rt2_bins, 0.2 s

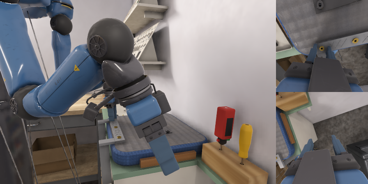R 549 -459 200, 42 4 -91, 10 -99 0, 64. L 378 88 80, 8 -2 -100, -19 -98 0, 34. Base. Camera 491 -733 368, 3 98 -17, 100 -3 1

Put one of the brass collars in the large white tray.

0 128 128 128 128 128 128 81 128 128 127 128 128 128 255 128 128 128
